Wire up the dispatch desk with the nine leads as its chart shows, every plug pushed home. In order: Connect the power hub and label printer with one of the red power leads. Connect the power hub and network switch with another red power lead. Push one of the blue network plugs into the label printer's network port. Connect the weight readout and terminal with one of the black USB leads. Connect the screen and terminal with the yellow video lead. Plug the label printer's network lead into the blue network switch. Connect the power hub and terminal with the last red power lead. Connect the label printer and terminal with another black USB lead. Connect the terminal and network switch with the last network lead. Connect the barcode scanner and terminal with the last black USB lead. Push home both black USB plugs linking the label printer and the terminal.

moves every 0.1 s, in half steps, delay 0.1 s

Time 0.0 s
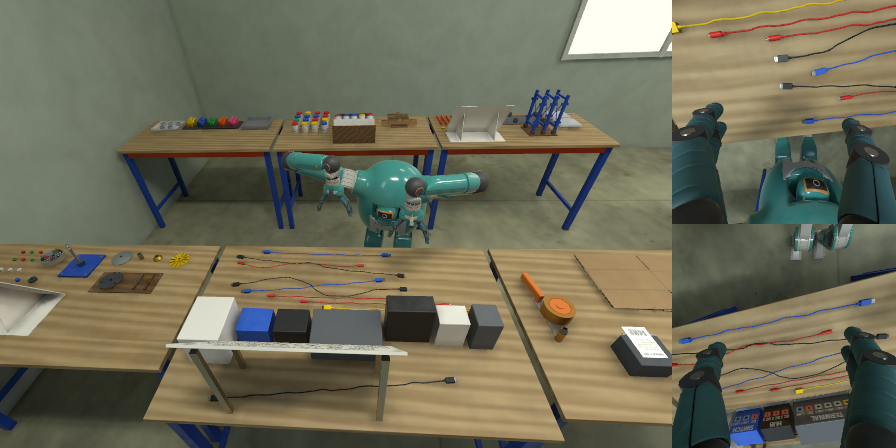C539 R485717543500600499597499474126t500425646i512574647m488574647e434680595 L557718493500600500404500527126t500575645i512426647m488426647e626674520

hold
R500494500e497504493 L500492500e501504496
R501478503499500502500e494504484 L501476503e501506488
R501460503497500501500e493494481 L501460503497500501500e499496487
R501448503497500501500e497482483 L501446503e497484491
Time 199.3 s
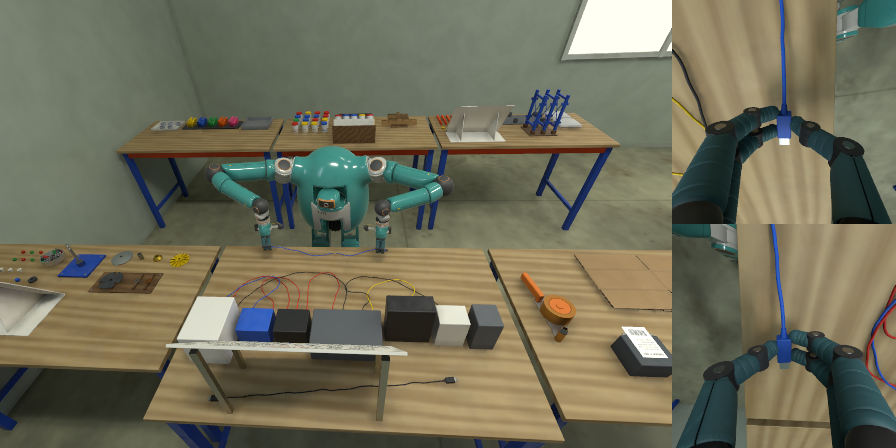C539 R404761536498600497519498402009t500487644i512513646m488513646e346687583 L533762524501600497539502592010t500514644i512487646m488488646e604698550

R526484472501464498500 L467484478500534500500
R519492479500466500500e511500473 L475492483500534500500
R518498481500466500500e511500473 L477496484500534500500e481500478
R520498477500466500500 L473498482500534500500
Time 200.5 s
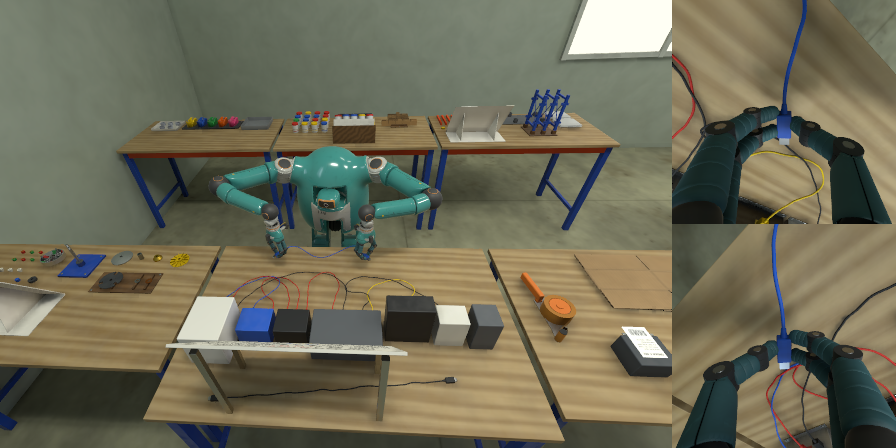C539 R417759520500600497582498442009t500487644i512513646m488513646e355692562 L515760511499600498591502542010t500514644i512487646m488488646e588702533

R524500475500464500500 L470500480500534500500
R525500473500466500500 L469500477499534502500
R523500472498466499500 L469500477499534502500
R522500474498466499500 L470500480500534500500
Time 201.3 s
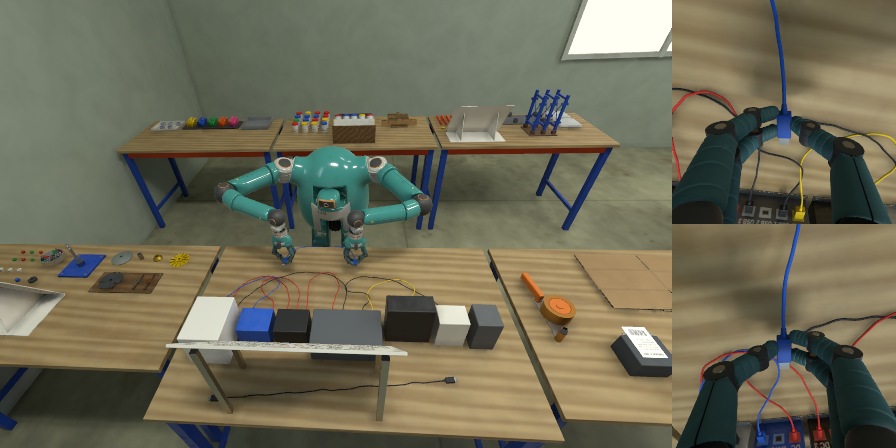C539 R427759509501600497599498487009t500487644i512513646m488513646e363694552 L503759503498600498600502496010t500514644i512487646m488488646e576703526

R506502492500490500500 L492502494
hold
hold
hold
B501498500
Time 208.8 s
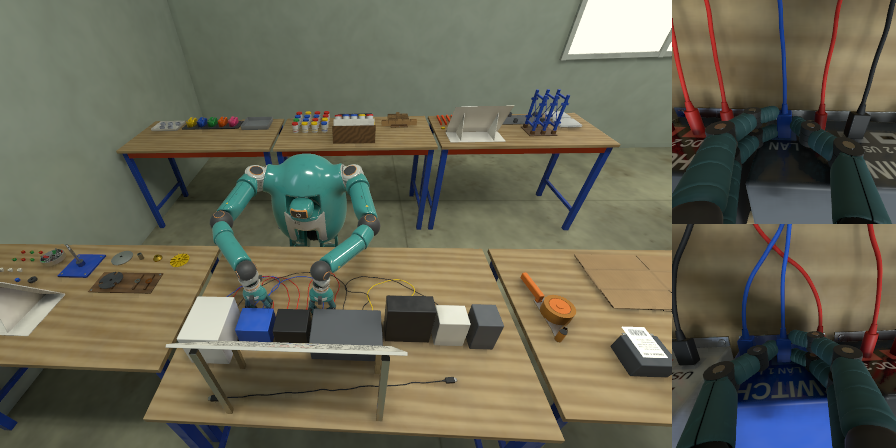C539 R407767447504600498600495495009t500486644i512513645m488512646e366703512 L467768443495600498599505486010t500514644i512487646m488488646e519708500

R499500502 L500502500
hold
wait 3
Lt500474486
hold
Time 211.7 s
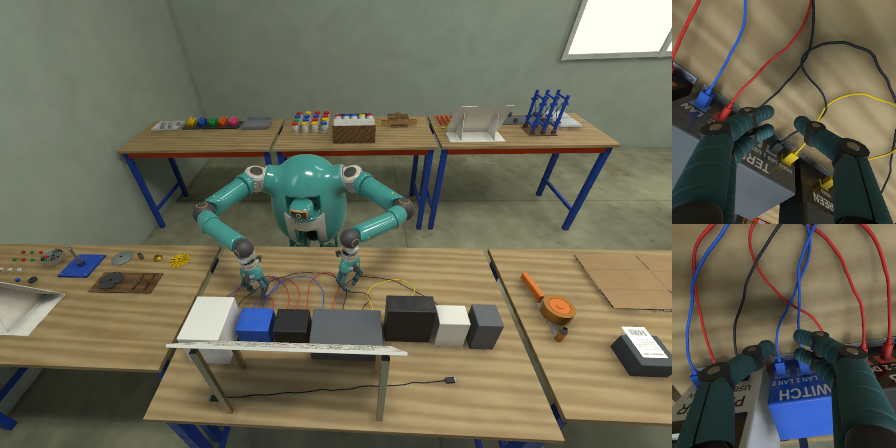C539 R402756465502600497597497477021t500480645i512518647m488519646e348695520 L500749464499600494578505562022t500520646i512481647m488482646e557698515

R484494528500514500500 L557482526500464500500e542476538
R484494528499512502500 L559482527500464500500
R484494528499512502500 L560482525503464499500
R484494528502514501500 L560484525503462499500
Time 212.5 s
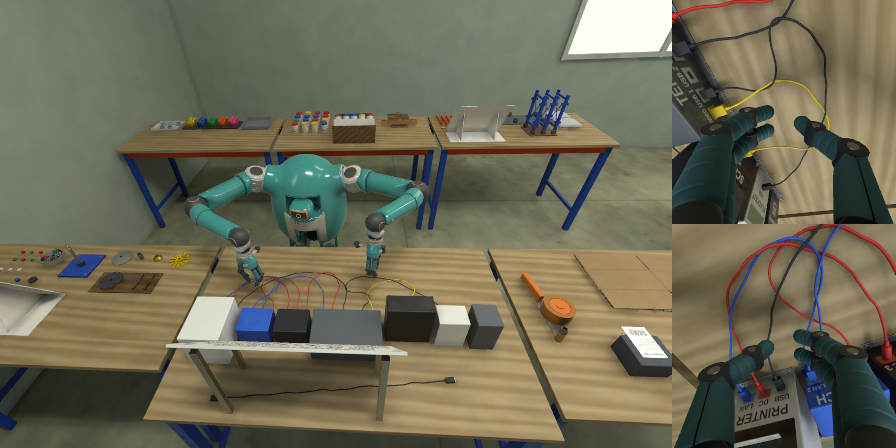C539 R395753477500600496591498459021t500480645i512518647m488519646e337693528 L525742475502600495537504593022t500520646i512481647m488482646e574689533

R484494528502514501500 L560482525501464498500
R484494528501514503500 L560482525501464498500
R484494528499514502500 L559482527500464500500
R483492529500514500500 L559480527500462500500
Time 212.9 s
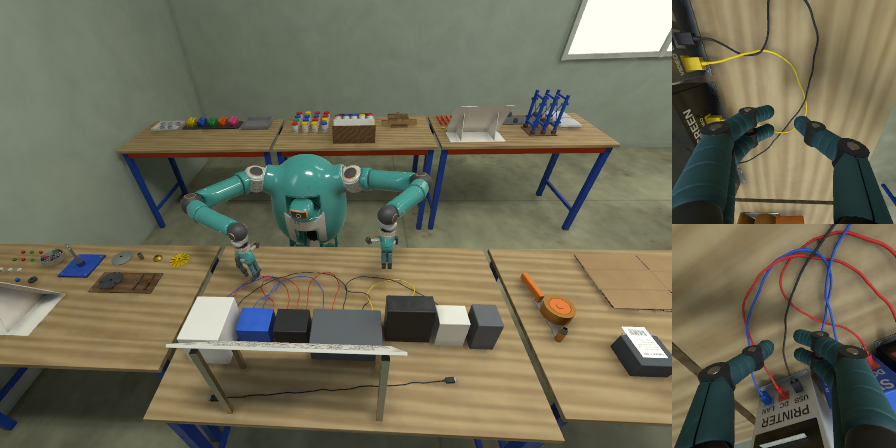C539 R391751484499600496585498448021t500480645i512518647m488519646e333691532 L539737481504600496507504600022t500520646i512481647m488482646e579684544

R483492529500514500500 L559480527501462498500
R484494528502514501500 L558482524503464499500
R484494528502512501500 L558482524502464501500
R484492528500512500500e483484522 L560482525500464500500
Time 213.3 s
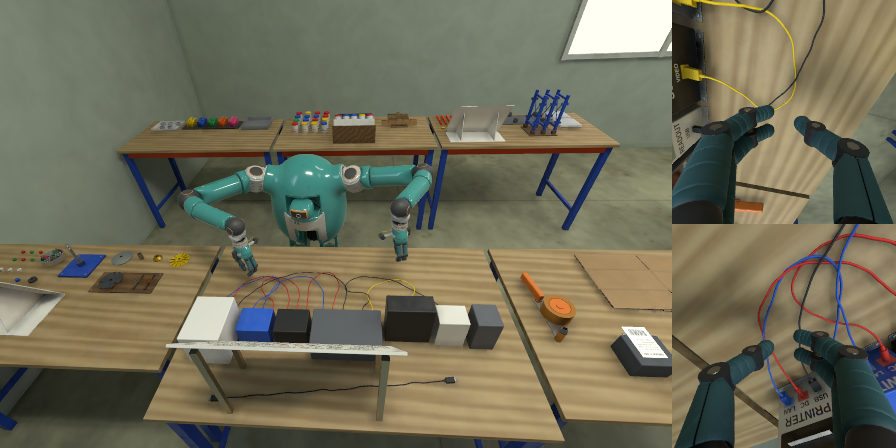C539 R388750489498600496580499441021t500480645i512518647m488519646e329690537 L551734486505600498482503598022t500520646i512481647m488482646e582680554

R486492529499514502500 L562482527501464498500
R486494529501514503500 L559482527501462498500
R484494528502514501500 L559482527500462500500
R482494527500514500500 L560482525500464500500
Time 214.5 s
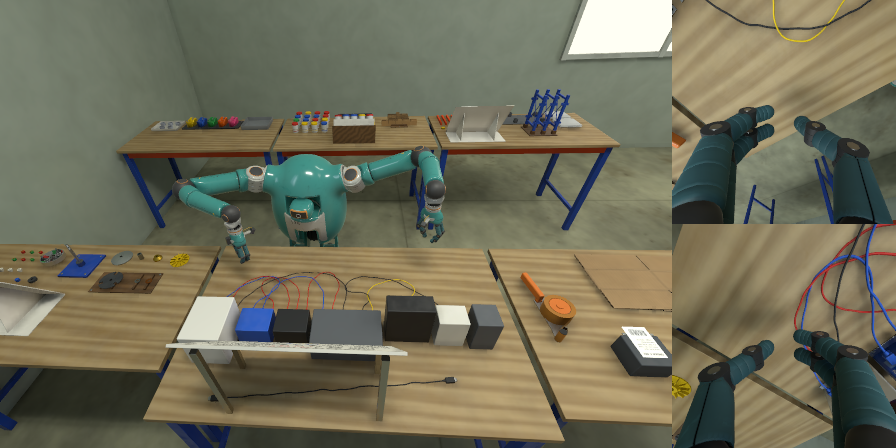C539 R380747503496600497564500423021t500480645i512518647m488519646e321684549 L581724499506600503426502568022t500520646i512481647m488482646e583670572

hold
hold
B499502498
B499505495
B498508491
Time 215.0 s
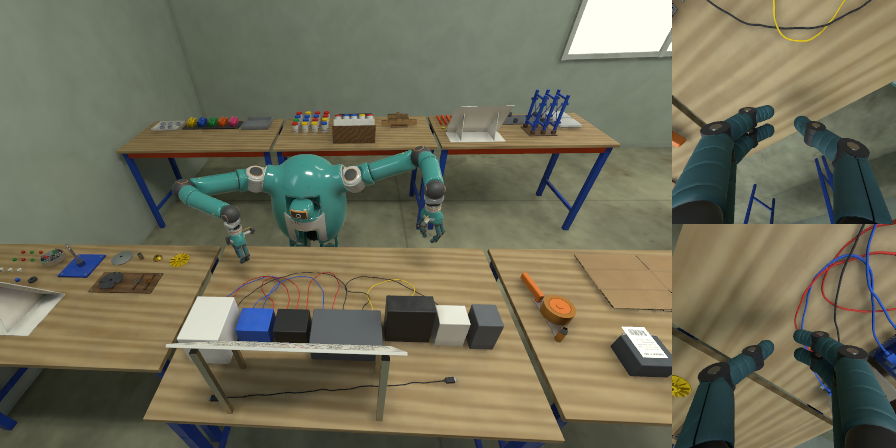C539 R380747504497600497564500423021t500480645i512518647m488519646e321684550 L581724498506600503427502568022t500520646i512481647m488482646e584671571

B497511488
B497514484
B496517481
B495521478
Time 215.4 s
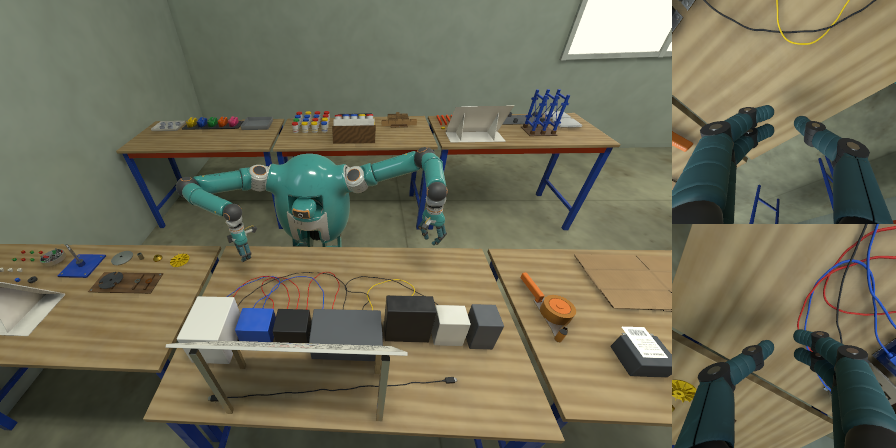C539 R382747508496600497560500420021t500480645i512518647m488519646e325684557 L582724493506600503430502572022t500520646i512481647m488482646e589671566

B495524475
B494526471
L503502499 B493528468
B493530466
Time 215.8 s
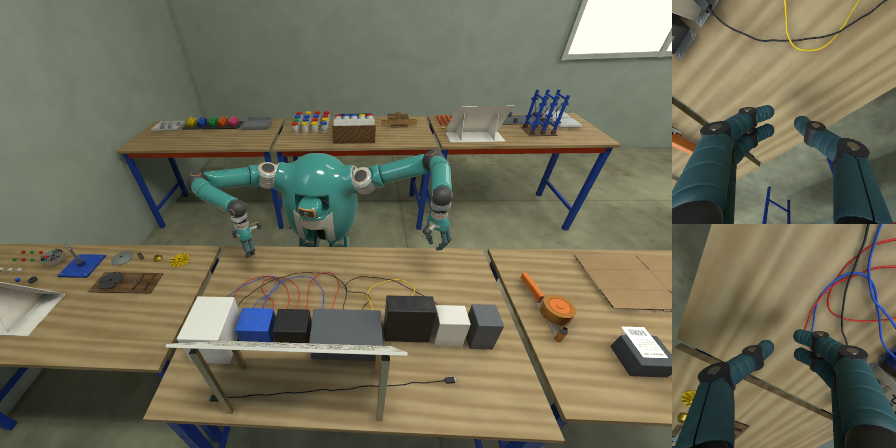C539 R386747514496600497554500416021t500480645i512518647m488519646e334684569 L585725485506600503436502577022t500520646i512481647m488482646e597671555

B493532465
B493534463
B492536461
B492537459
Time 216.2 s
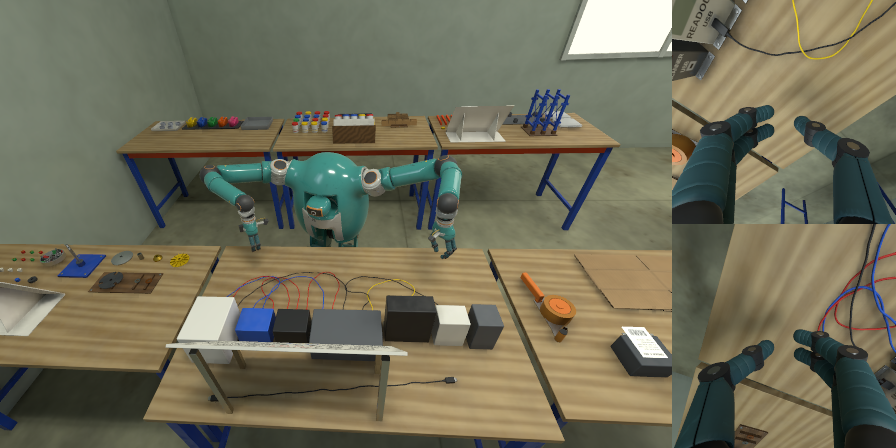C539 R392747524496600498544500410021t500480645i512518647m488519646e347684584 L587725473507600502444502583022t500520646i512481647m488482646e607671541

B492538457
B492539457
B492540457
B492540457
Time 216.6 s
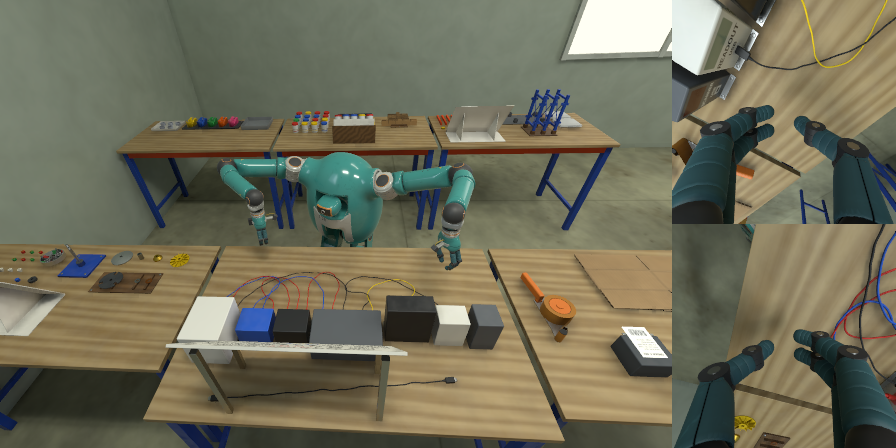C539 R401747533496600498533500405021t500480645i512518647m488519646e364684599 L587725458507600501456502590022t500520646i512481647m488482646e616671522

B491540456
B491539457
B492538458
B492537458
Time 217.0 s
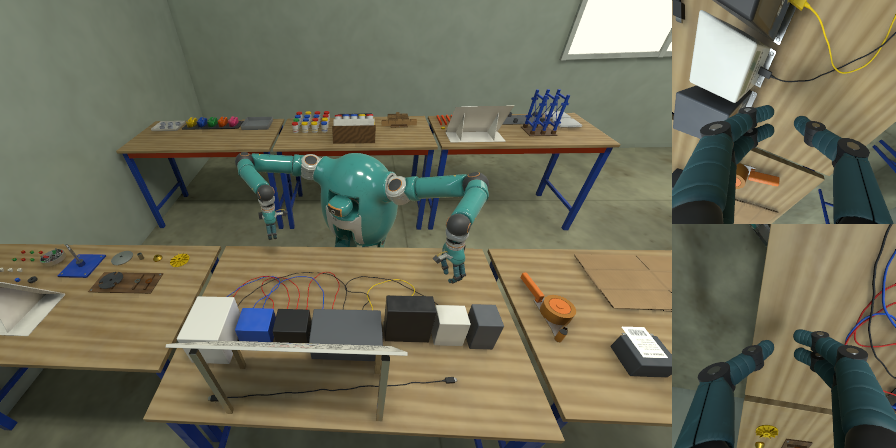C539 R411747542495600499520500402021t500480645i512518647m488519646e383684612 L586725443507600500468502595022t500520646i512481647m488482646e623671503

B492536459
B492535461
B493534464
B493532466
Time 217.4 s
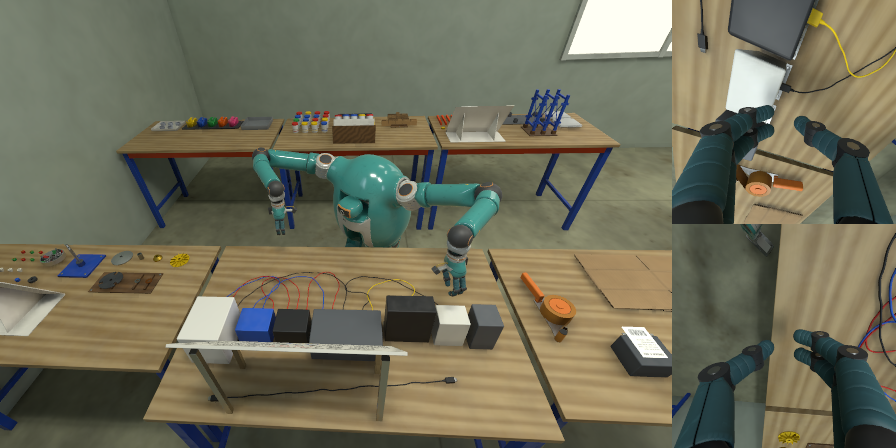C539 R421747549495600499508500400021t500480645i512518647m488519646e401684621 L582725429507600499480502598022t500520646i512481647m488482646e627671485

B493529468
B494527470
R499500502 B495524473
B495522476
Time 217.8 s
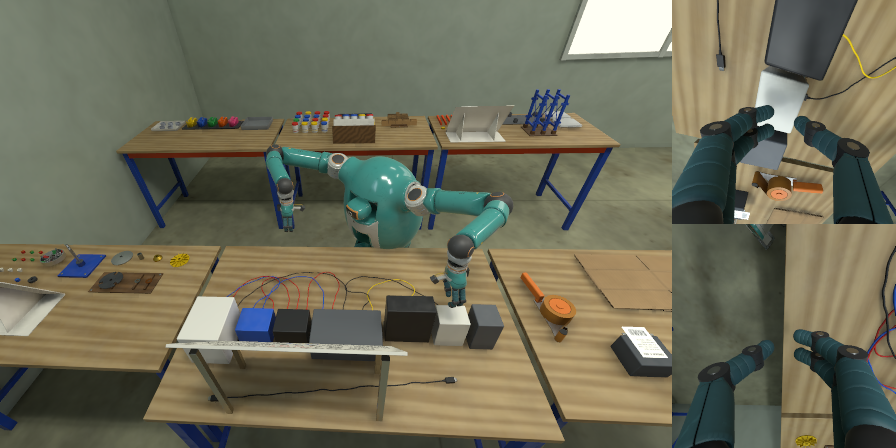C539 R430747553495600500498500400021t500480645i512518647m488519646e416684627 L579725418507600499489502599022t500520646i512481647m488482646e628671470

B495519479
B496516482
B497512486
B498509490
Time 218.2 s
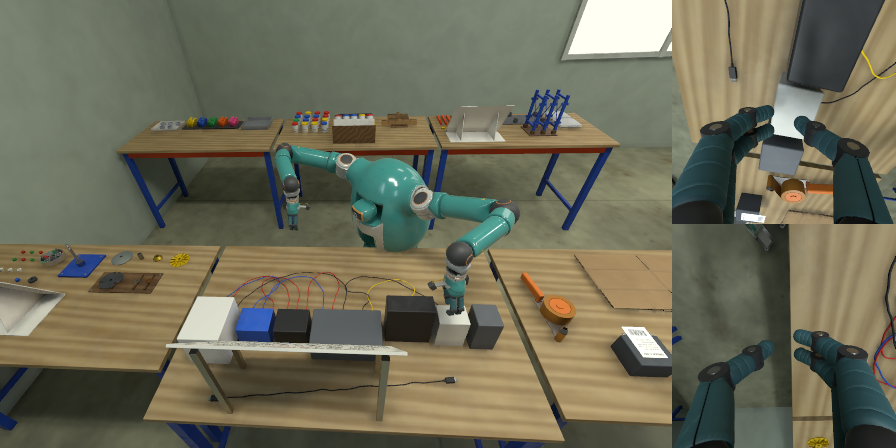C539 R436746556495600500492500400021t500480645i512518647m488519646e425684630 L576725411506600498495502600022t500520646i512481647m488482646e628671462

B499506493
B499503496
hold
hold
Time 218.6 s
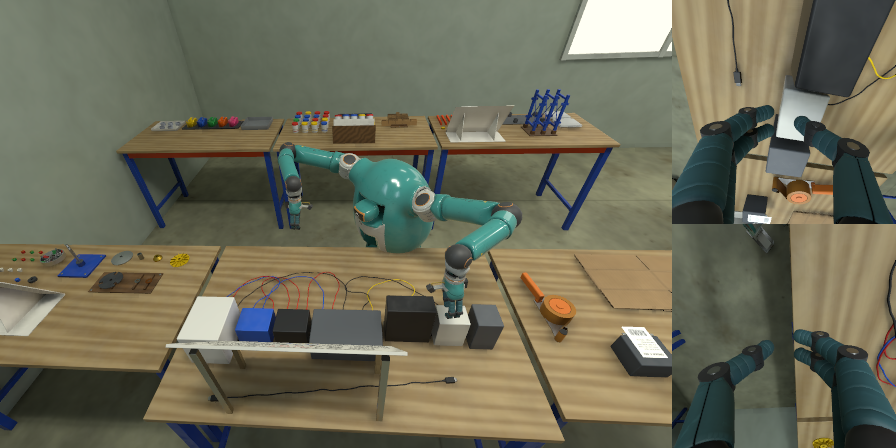C539 R437747556495600500490500400021t500480645i512518647m488519646e428684630 L575725410506600498497502600022t500520646i512481647m488482646e628671460

hold
hold
hold
hold
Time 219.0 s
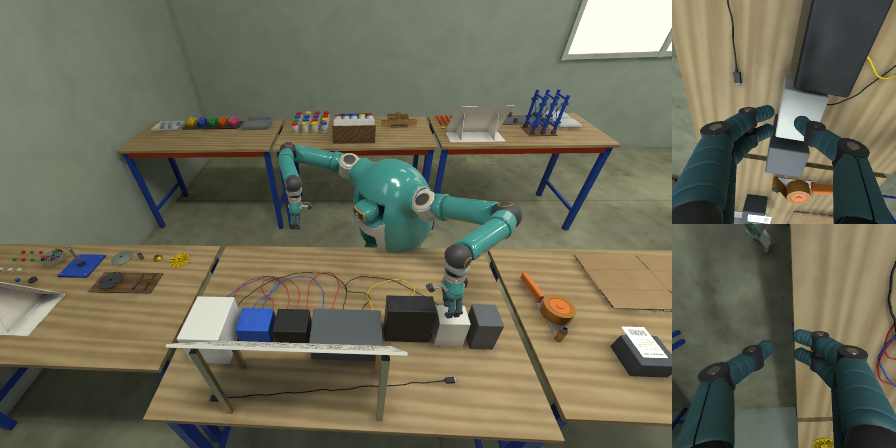C539 R437747557495600500490500400021t500480645i512518647m488519646e427684631 L575725410506600498497502600022t500520646i512481647m488482646e628671460

L506502477t500501500i500499500m500498501
L511504452501500503500t500502500i500498500
L516508426501502506500
L519512410501502506500t500501500m500499500
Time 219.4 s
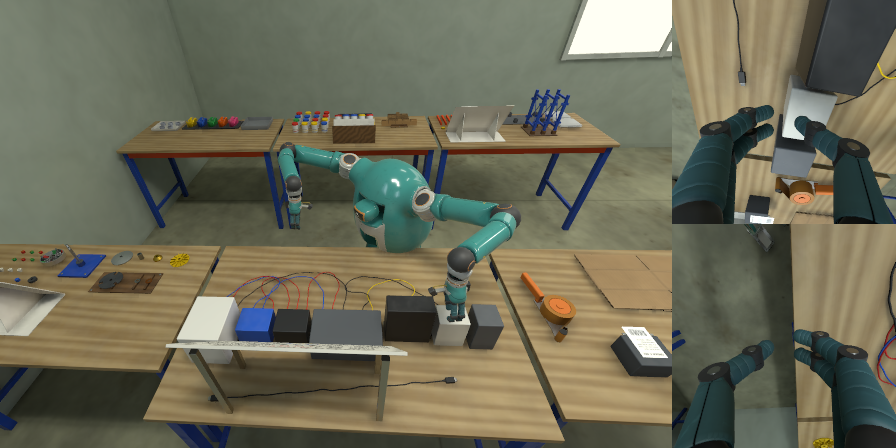C539 R437747557495600500490500400021t500480645i512518647m488519646e427684630 L576725401504600499497501600025t500521646i512480647m488480647e625673456

L519526407501500506500
L515544416501500506500
L509568439
L502588461497500498500
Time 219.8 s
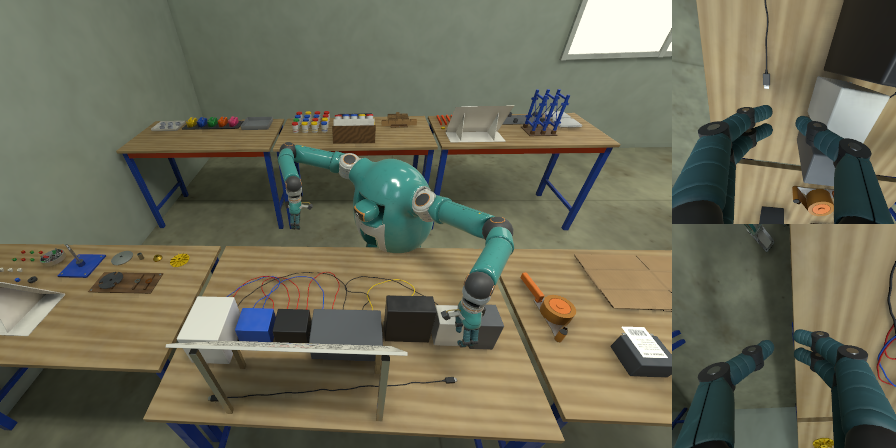C539 R437747556495600500490500400021t500480645i512518647m488519646e427684630 L579733385500600501497499600025t500522646i512479647m488480647e616682448

L497596476496500495500
L496598485
L494592487498500496500
L492582487498500496500
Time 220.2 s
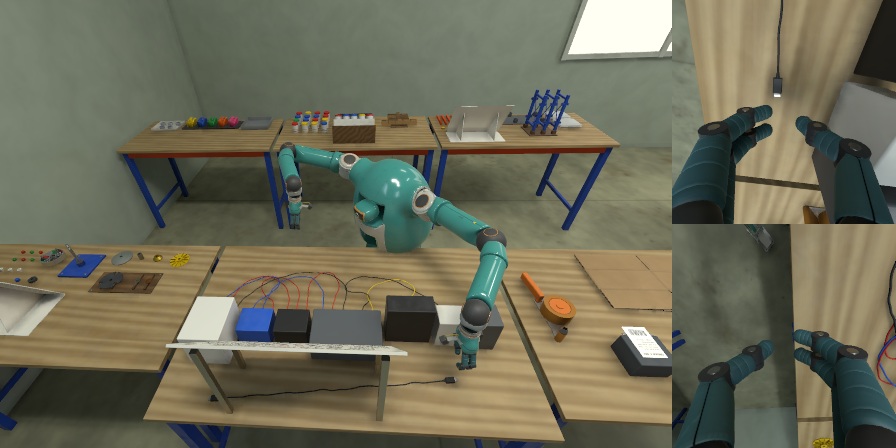C539 R437747557495600500490500400021t500480645i512518647m488519646e427684630 L579754380503600500497500600025t500522646i512479647m488480647e613689445

L487562487498500496500
L486544488498502496500
L489526491
L493514496498500499500
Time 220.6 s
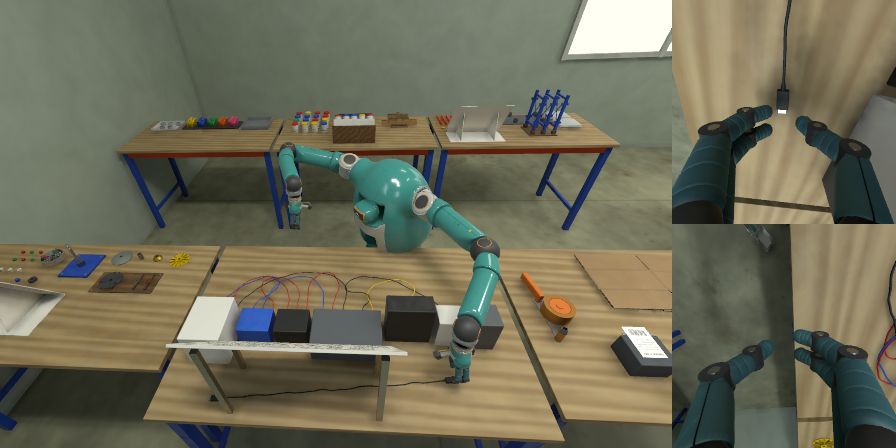C539 R437747557495600500490500400021t500480645i512518647m488519646e427684630 L576766377506600499498501600025t500522646i512479647m488480647e608695443

L498506499
hold
L500500500
hold
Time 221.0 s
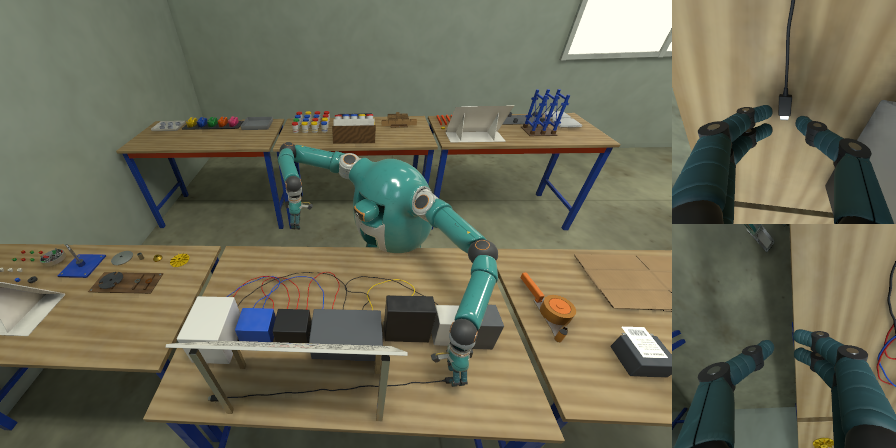C539 R437747557495600500490500400021t500480645i512518647m488519646e428684630 L576767377506600498498502600025t500522646i512479647m488480647e608696443

hold
L497508501
L493518500e492502497
L493526500
L493530500501500498500
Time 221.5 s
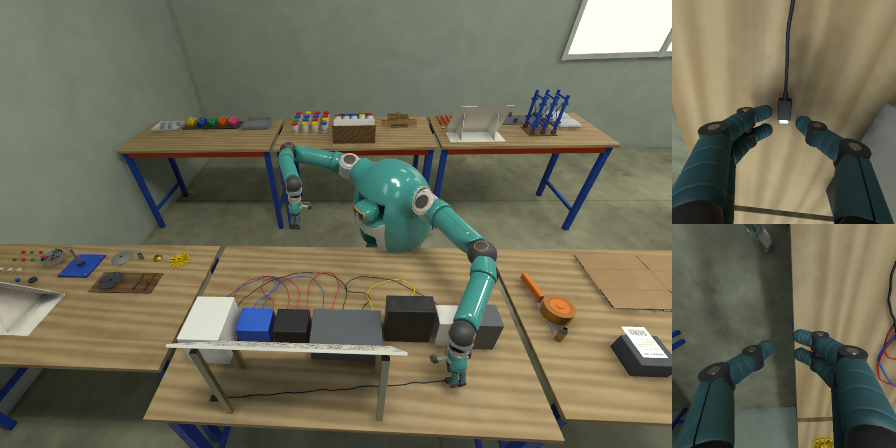C539 R437747557495600500490500400021t500480645i512518647m488519646e428684630 L575770377506600498498502600025t500522646i512479647m488480647e607697442

L496530499
L497524501
L500514500
L500508500
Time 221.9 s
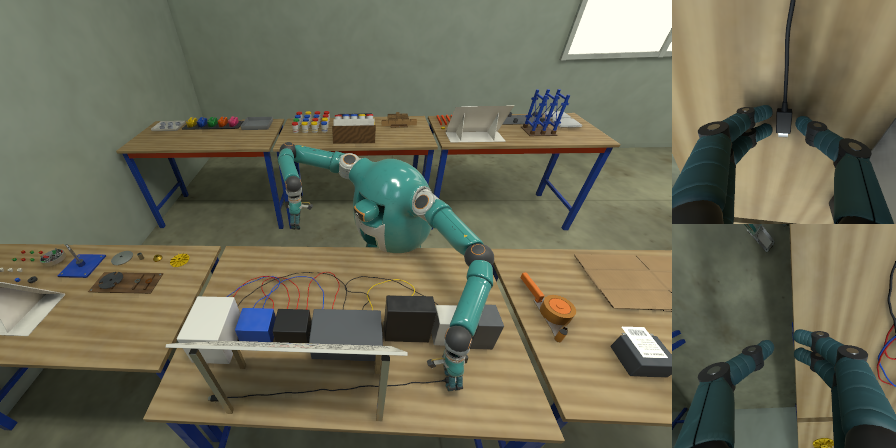C539 R437747557495600500490500400021t500480645i512518647m488519646e427684630 L574776377507600499498502600025t500522646i512479647m488480647e605699442

hold
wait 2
L500504500t500495500i500506500m500506500
hold
L500506500t500495500i500506500m500506500
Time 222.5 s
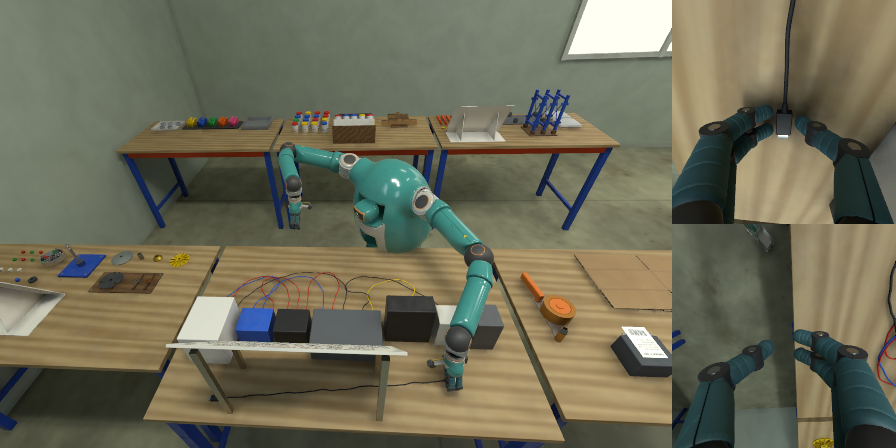C539 R437747557495600500490500400021t500480645i512518647m488519646e428684630 L574776377506600498498502600017t500518646i512483647m488484647e605700442

Lt500493498i500506498m500506498
L500506500500500500500t500480491i500516494m500516494
Lt500470483i500524489m500523489
Lt500472485i500522490
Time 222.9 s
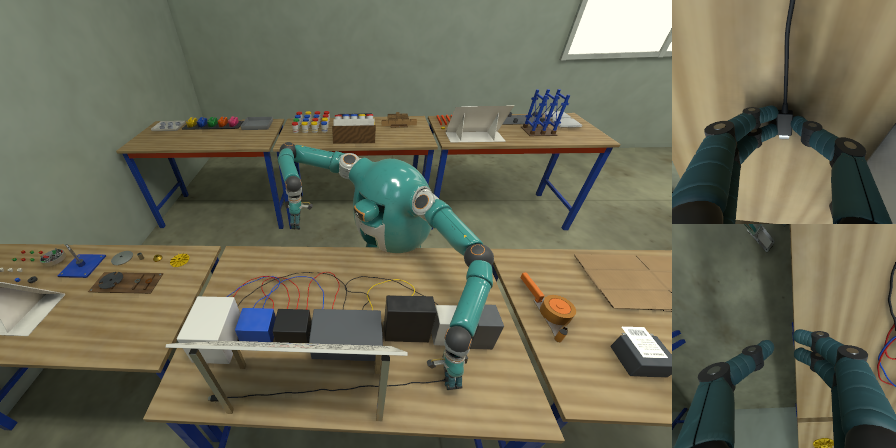C539 R437747557495600500490500400021t500480645i512518647m488519646e427684630 L574776377506600498498502600012t500515644i512486646m488487646e605700442

L500502500t500474486i500521491m500521490
L500494500i500520491
L504482501t500475487
L522452507
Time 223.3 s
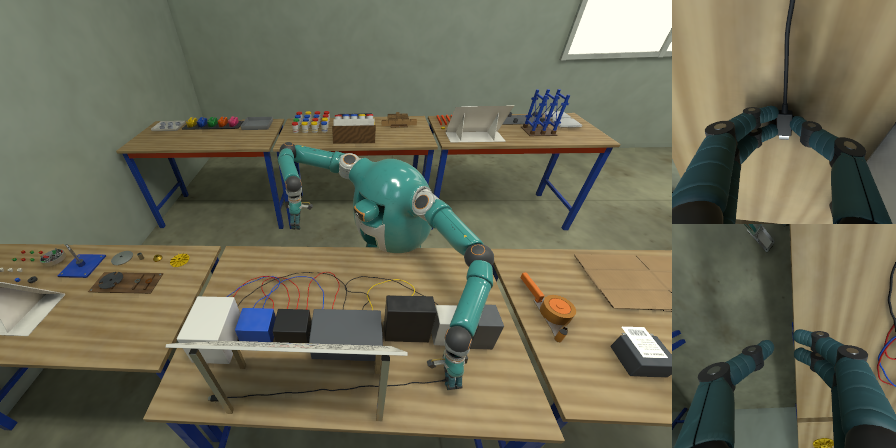C539 R437747556495600500490500400021t500480645i512518647m488519646e427684630 L574775377506600498498502600012t500515644i512486646m488487646e606699442

L543426514
L563422521
L573430524m500520491
L564424523
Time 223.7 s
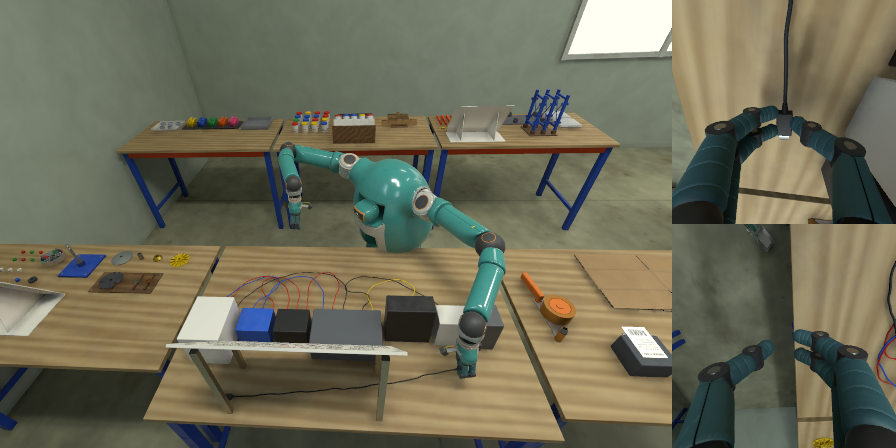C539 R437747557495600500490500400021t500480645i512518647m488519646e428684631 L587759381506600498498502600012t500515644i512486646m488487646e617687447

L548414522
L526404519
L509398518
L503398517
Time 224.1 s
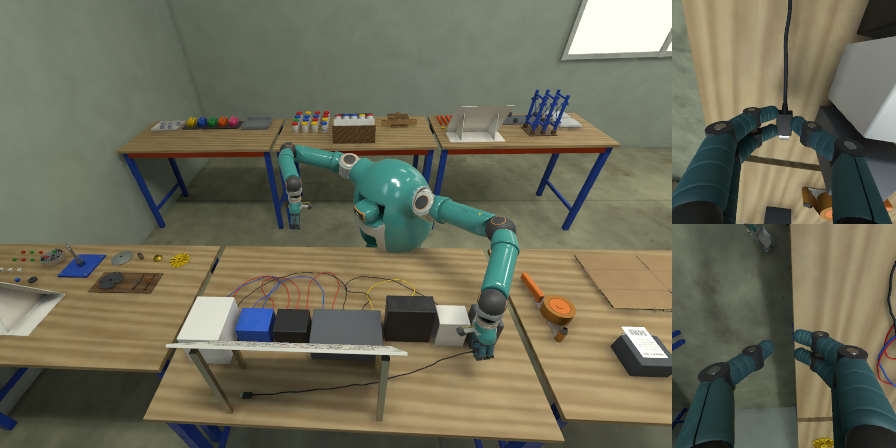C539 R437747557495600500490500400021t500480645i512518647m488519646e428684630 L593738385506600498498502600012t500515644i512486646m488487646e623678453

L502398516t500476488i500519492
L501396513
L501398510500500500500
L499408509487500501500
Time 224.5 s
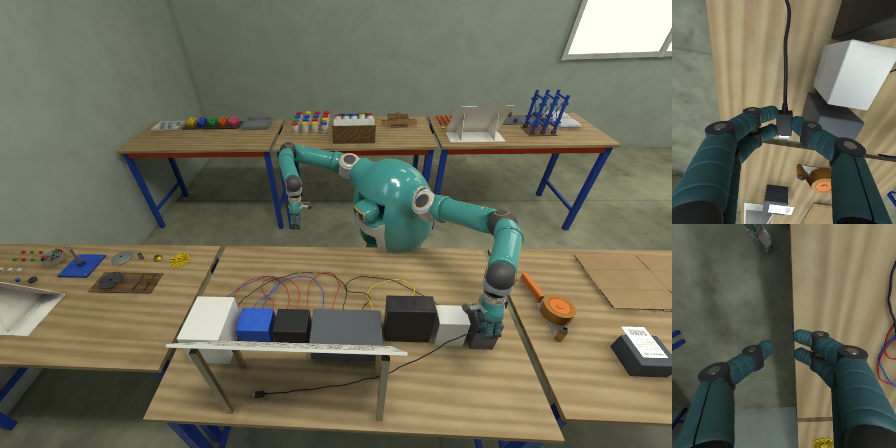C539 R437747557495600500490500400021t500480645i512518647m488519646e428684630 L594716388506600498498503600012t500515644i512486646m488487646e623675454

L499416509473500501500
L502416508467498499500
L498414506464500500500
L497412505464500500500e524484528
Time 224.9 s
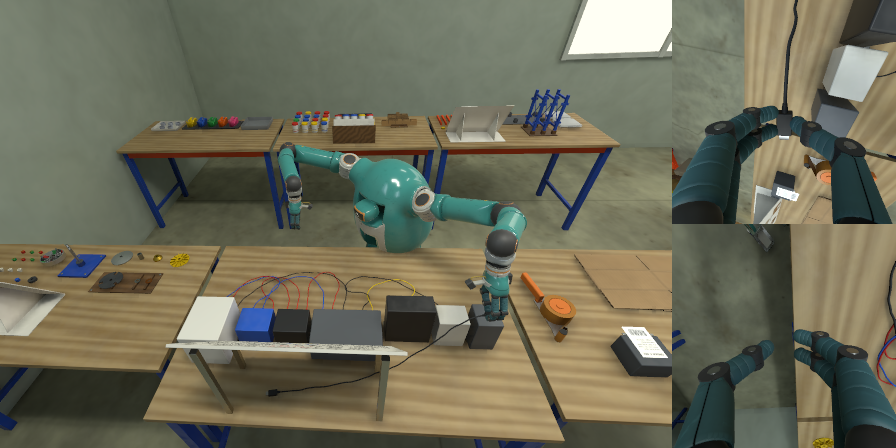C539 R437747557495600500490500400021t500480645i512518647m488519646e428684630 L593694389506596471498529596012t500515644i512486646m488487646e629668462

L498410503464500500500
L498410503466500501500
L498410503466500501500
L498408503463500502500
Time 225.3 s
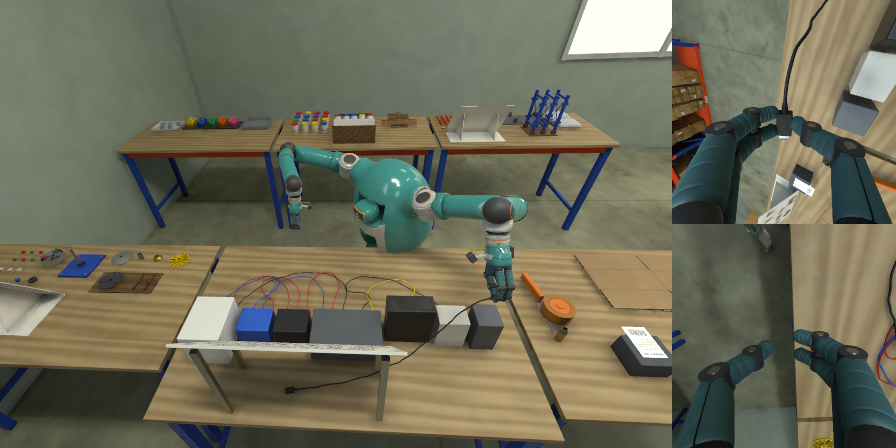C539 R437747557495600500490500400021t500480645i512518647m488519646e428684630 L593674389505585447497553585012t500515644i512486646m488487646e632666466

L499406504463500502500
L499402504464500500500
L496402502464500500500
L494400501467500499500
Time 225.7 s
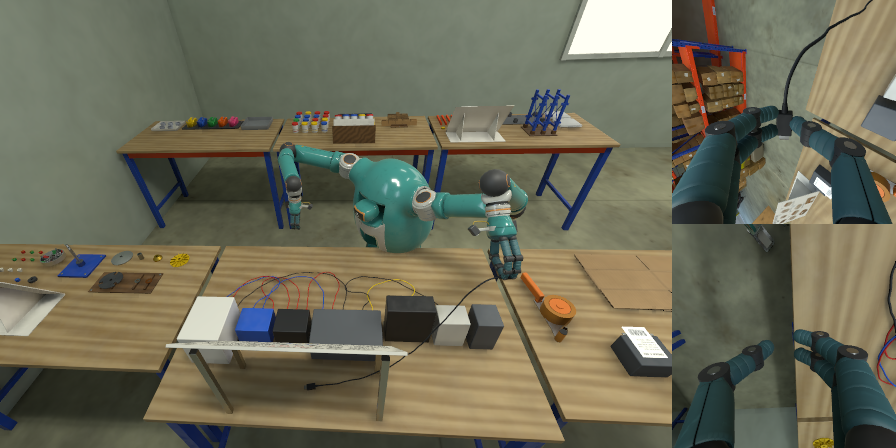C539 R437747557495600500490500400021t500480645i512518647m488519646e428684630 L593655389504569428497572569012t500515644i512486646m488487646e633665467

L496398502468500498500
L497400501469500499500
L498400499469500499500e420524430
L496402499472500498500e421502450
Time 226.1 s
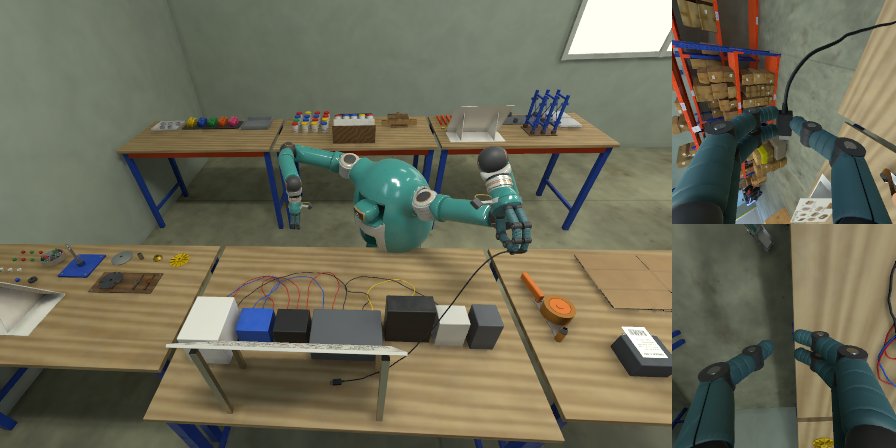C539 R437747556495600501490500400021t500480645i512518647m488519646e428684630 L592630389503549413497587549012t500515644i512486646m488487646e620670454

L495396504472500498500e426476470
L495396504473498497500e438468485
L496396502473498497500
L498394503472500498500
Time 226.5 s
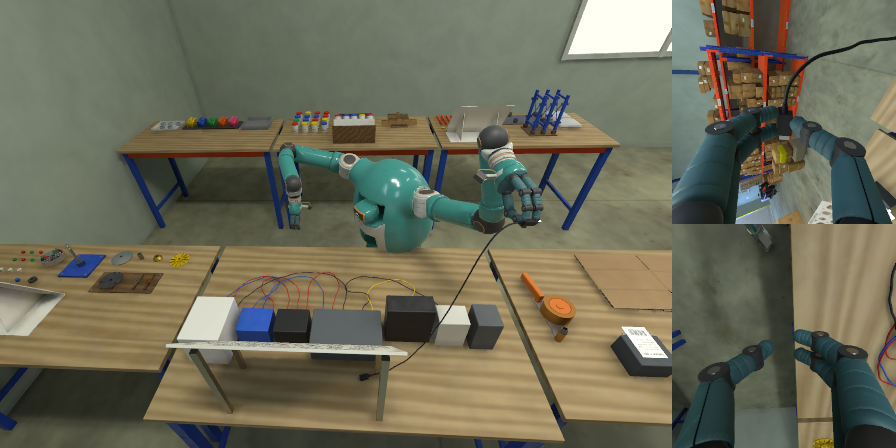C539 R437746557495600500490500400021t500480645i512518647m488519646e428684631 L591607390504531405498595531012t500515644i512486646m488487646e605663450

L494400501473500497500
L496400499473500497500
L496398499472500498500
L494396501472500498500
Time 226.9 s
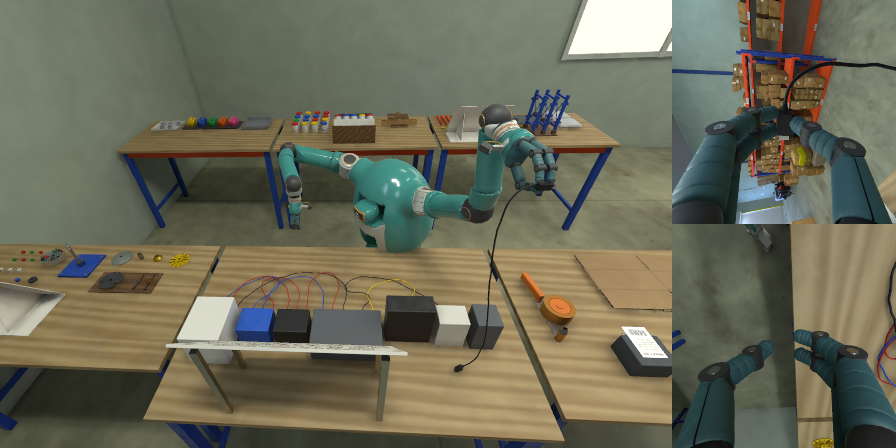C539 R437747557495600501490500400021t500480645i512518647m488519646e428684630 L591584390504513401499599513012t500515644i512486646m488487646e596653453

L494396501472500498500
L494398501472500498500
L496398499472500498500
L496398499472500498500
